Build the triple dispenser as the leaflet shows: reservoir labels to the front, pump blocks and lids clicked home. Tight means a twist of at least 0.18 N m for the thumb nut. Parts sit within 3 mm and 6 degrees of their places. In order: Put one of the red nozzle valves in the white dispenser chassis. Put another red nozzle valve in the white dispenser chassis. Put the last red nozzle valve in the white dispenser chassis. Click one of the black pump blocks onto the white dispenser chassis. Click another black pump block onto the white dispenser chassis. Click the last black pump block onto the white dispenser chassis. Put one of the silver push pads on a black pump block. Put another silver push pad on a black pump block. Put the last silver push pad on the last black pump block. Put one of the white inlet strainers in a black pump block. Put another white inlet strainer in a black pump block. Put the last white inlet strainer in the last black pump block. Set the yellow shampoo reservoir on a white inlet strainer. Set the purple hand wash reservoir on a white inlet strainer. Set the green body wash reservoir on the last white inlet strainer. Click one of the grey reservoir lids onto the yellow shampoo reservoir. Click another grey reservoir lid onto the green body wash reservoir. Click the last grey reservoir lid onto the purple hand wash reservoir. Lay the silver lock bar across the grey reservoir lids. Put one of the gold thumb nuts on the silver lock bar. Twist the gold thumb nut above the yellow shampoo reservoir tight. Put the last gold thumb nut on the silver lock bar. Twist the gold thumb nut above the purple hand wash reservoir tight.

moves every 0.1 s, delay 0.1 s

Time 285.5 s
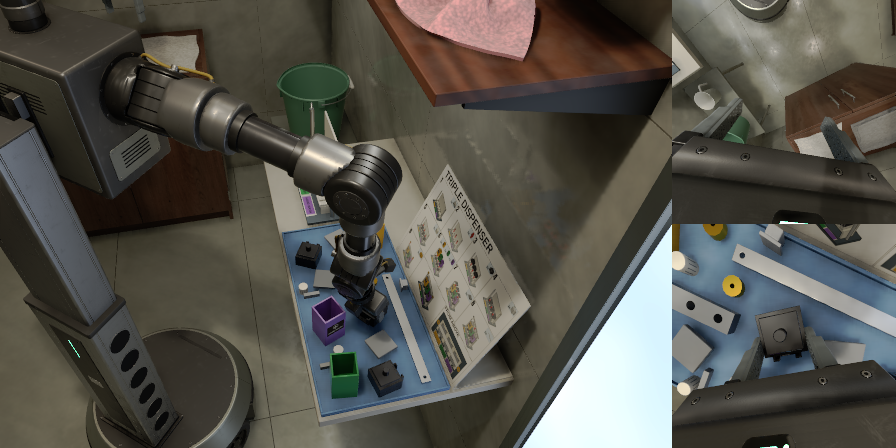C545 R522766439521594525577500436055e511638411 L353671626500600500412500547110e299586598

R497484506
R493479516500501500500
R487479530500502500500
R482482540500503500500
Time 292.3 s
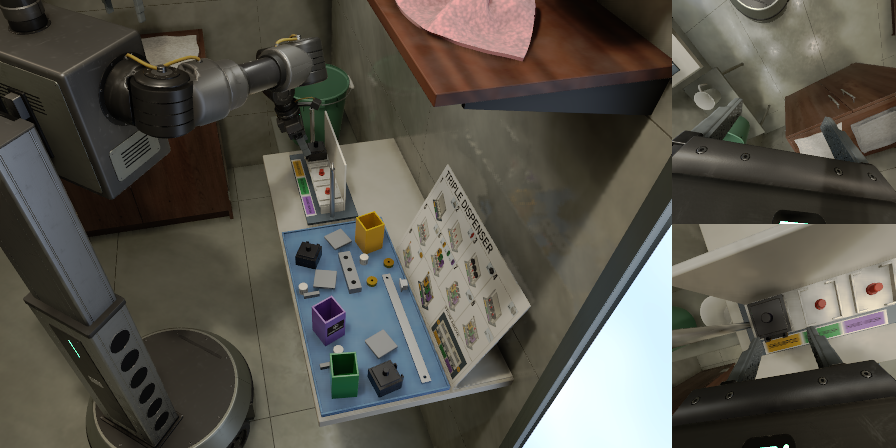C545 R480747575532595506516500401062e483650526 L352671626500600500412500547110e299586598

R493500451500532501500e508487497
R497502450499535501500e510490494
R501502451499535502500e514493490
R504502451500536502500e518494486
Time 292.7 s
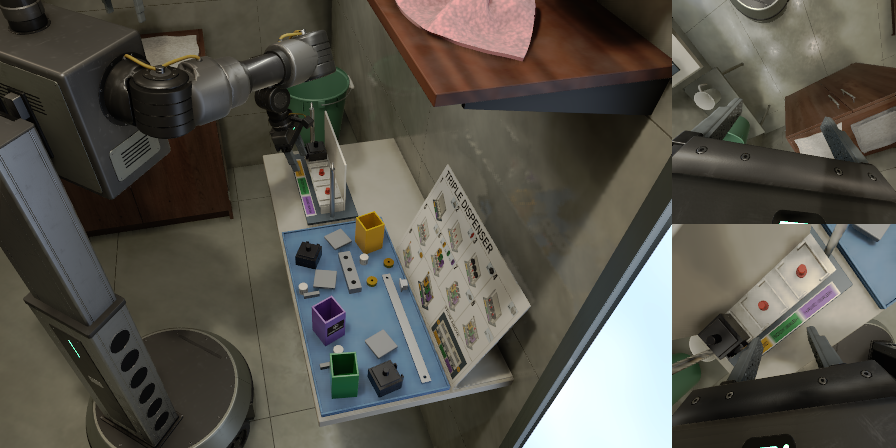C545 R477747553530595491470501405062e487645523 L352671626500600500412500547110e299586598

R506502451500536501500e521493482
R506503451500536501500e524498476
R507502451500536502500e527503470
R508502450500536502500
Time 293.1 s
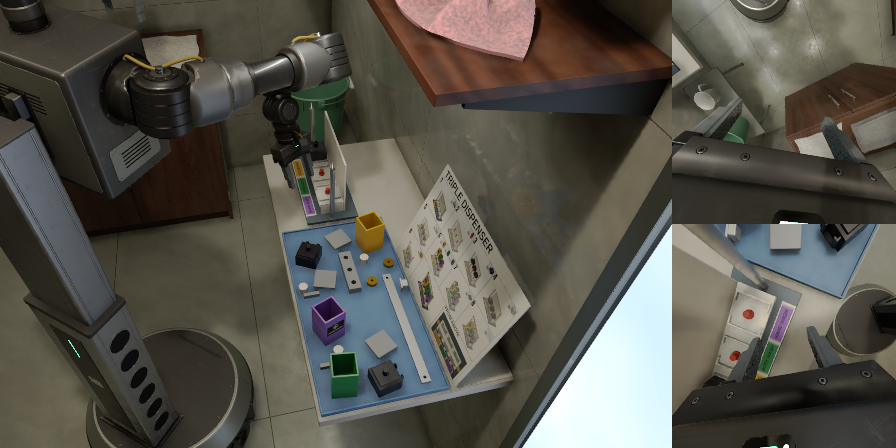C545 R479747533521596479427501432062e495643516 L353671626500600500412500547110e299586598

R508502451500536501504
R508502452500535501500
R508502452501535501500
R507502452501535500500
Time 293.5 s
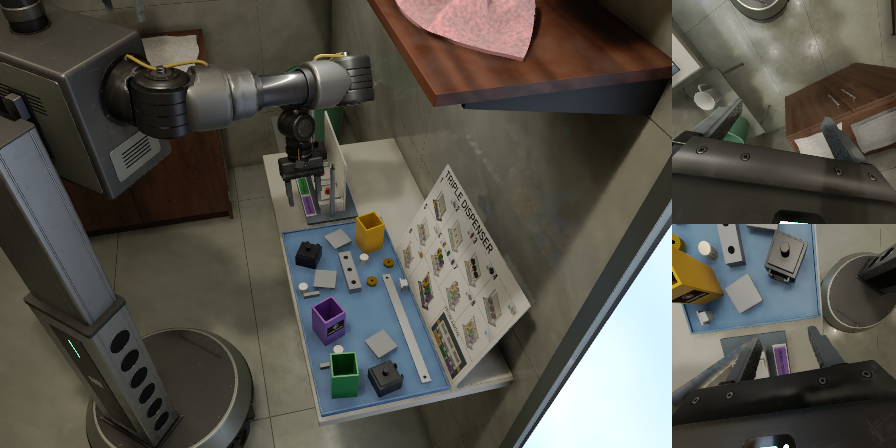C545 R482748513507596473403500476066e508645498 L353671626500600500412500547110e299586598

R506502452501534500500
R505502454501529500500e518498447
R505504458501522500500e513498453
R503509467500513500500
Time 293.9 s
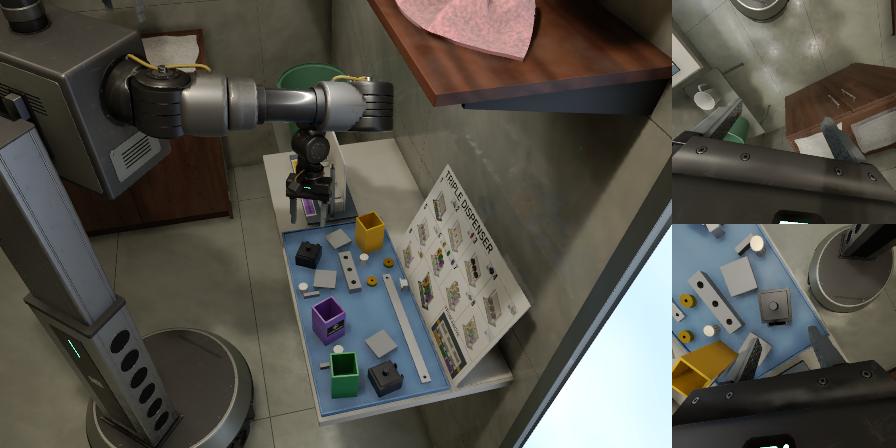C545 R484749494495597475402501521066e517646476 L353671626500600500412500547110e299586598

R501512479500506501500
R500512491
R500509497
hold
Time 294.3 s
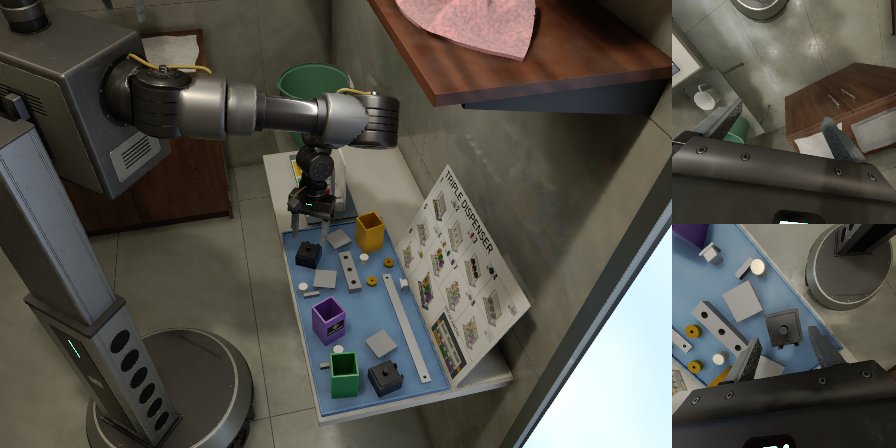C545 R485754486492597475404500529066e518648466 L353671625500600500412500547110e299586598

hold
R500500500
hold
R500502500
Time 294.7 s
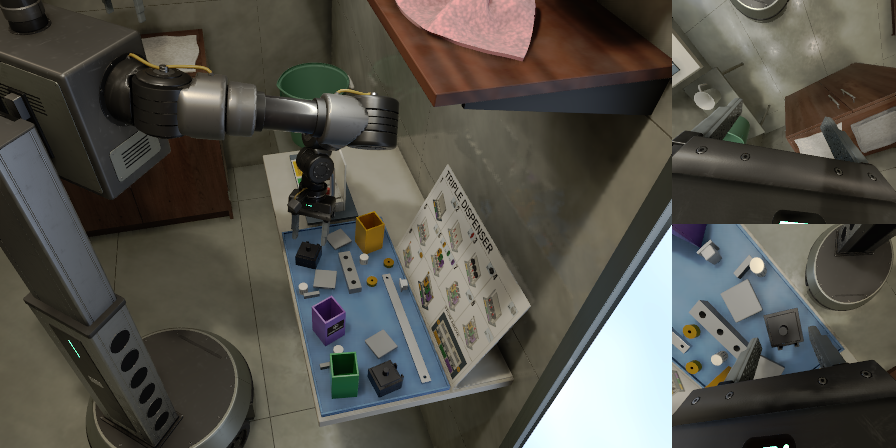C545 R485754486492597475404500529066e518648466 L352671626500600500412500547110e299586598

R499507500
R499511499
R500512499
R500511500
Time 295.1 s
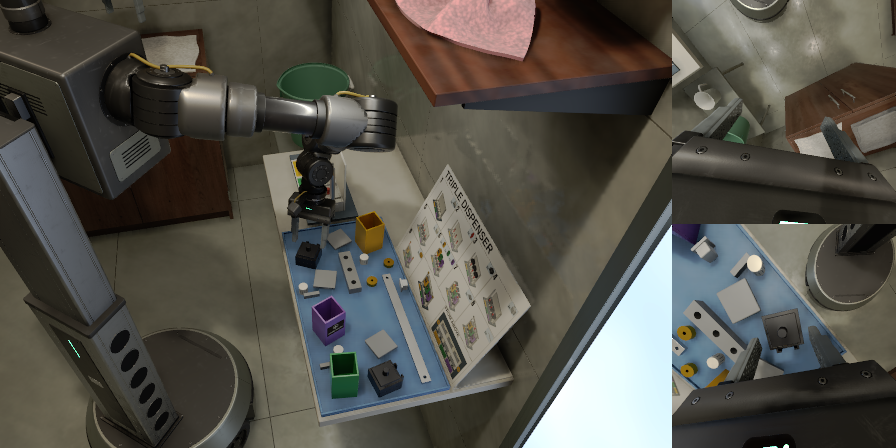C545 R485757486492597475404500529066e518650467 L353671626500600500412500547110e299586598

R500511500
R500511500
R500511500
R500511501
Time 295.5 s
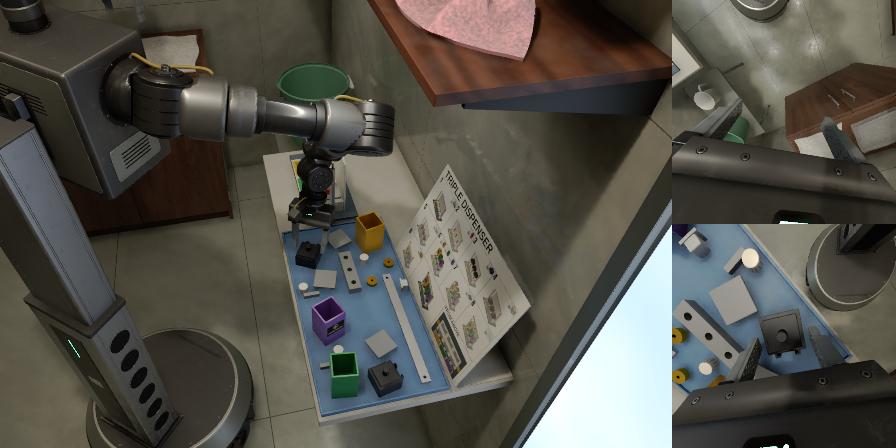C545 R485762486492597475404500529066e517653468 L353671626500600500412500547110e299586598

R500511500
R500511499
R500508500
R500505500500500500478
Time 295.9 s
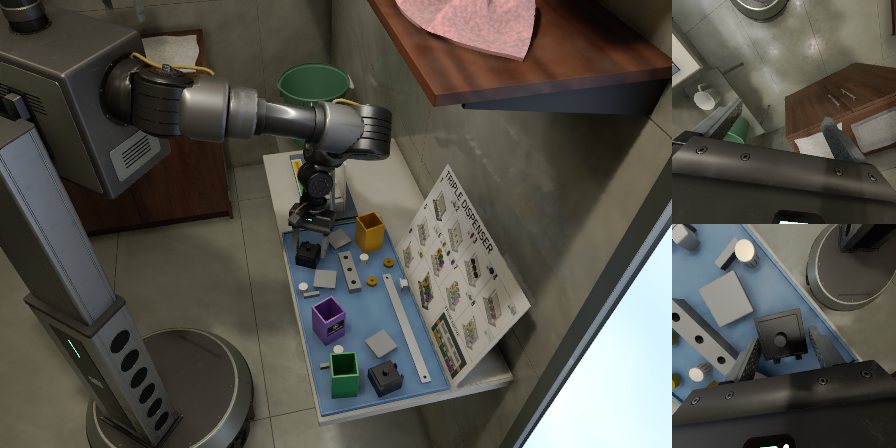C545 R485766486492597475404500529066e516656468 L353671626500600500412500547110e299586598

hold
hold
hold
hold
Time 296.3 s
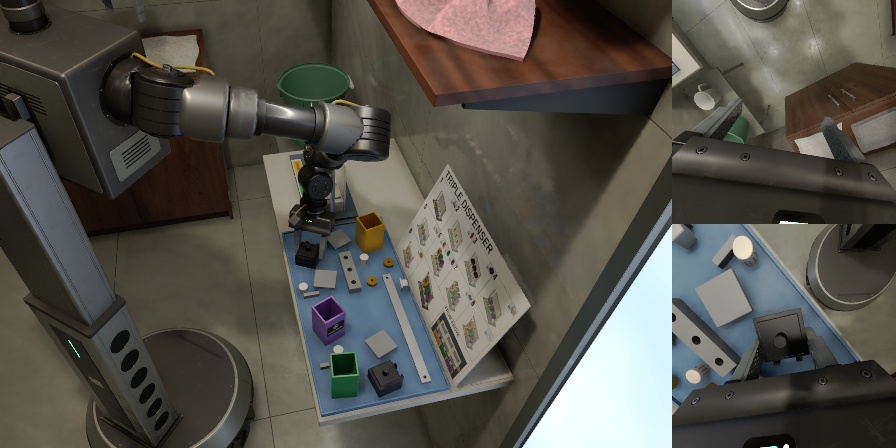C545 R485768486492597475404500529056e515657469 L353671626500600500412500547110e299586598

hold
R500497500
R500491500
R500484505500497500500e502489505
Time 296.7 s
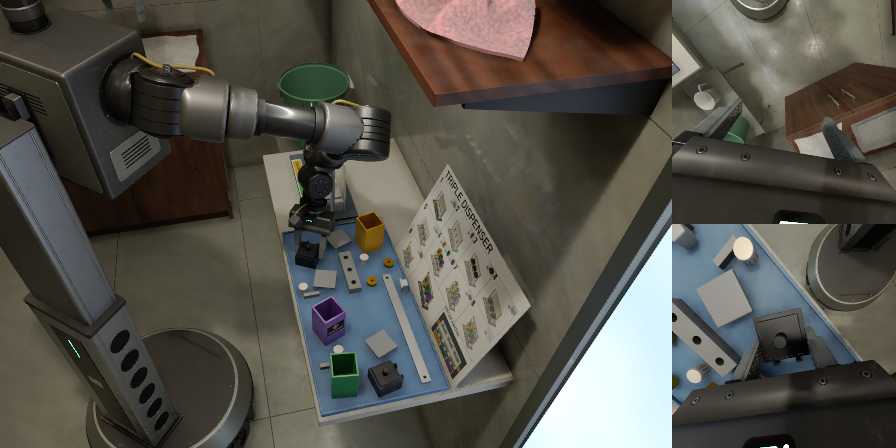C545 R485767486492597475404500529055e516657469 L353671626500600500412500547110e299586598

R499477516500492500500e501485516
R497476528500485500500
R496479536500476499500
R493484539499469499500
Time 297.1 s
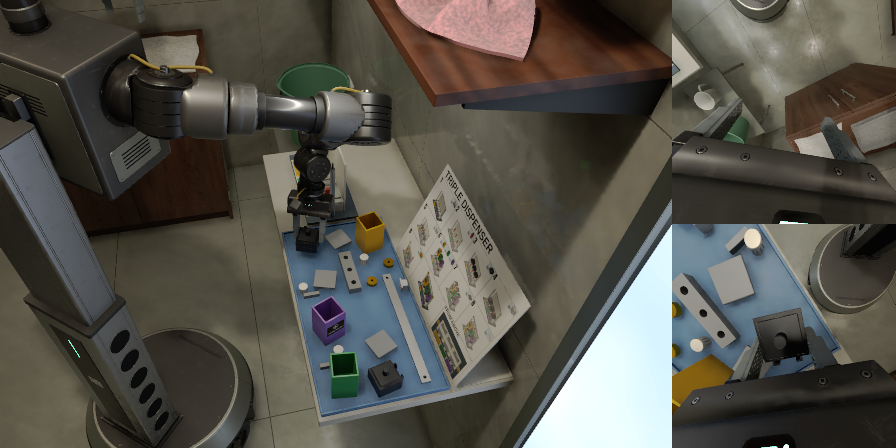C545 R484758494496597475401499514055e516651474 L353671625500600500412500547110e299586598

R491487541499465500500
R490489541500464500500
R490490541500463500500e479491545
R490490541500463500500e477490543
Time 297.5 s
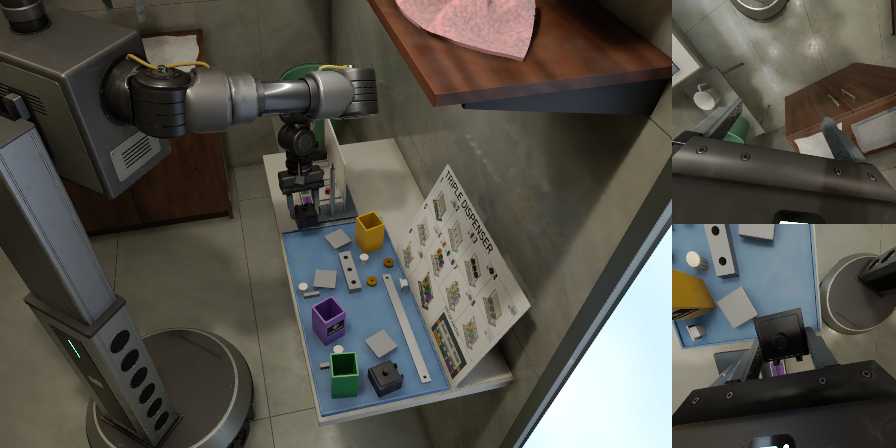C545 R481753509507597475404500471055e510649493 L352671626500600500412500547110e299586598

R491491541500464499500e478491537
R492492541501464500500e479491532
R495492542501464500500
R499492542500463500500
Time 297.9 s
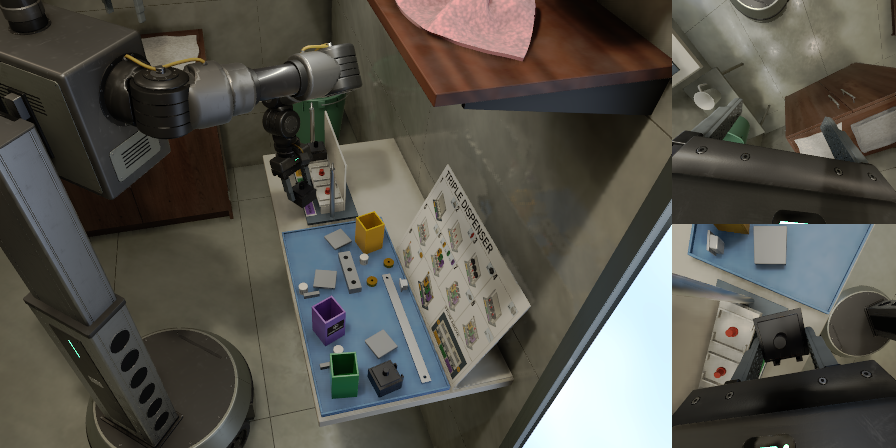C545 R478750526519597482432500426055e501645509 L352671626500600500412500547110e299586598

R504493542500463500500
R509495540500464500500
R515496539501464500500
R520499537501466500500e503498497
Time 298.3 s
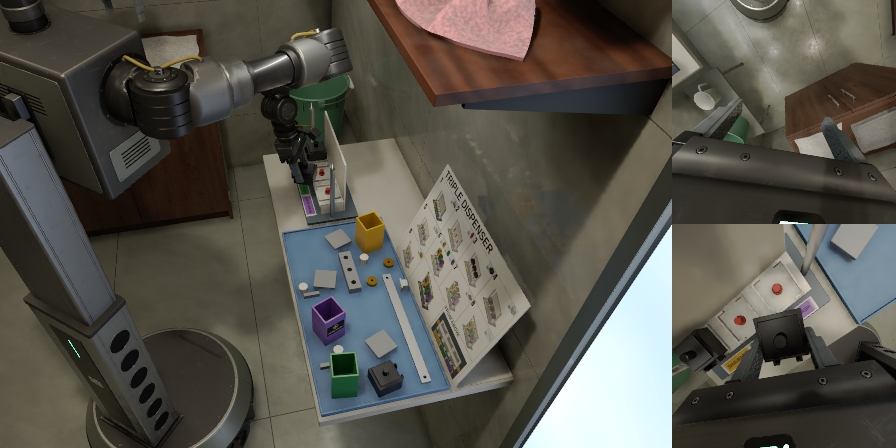C545 R480747545526597496485499401055e496641516 L352671626500600500412500547110e299586598

R524502533501473500500
R523506526501482499500
R517512517504490498500
R509517508505496497500
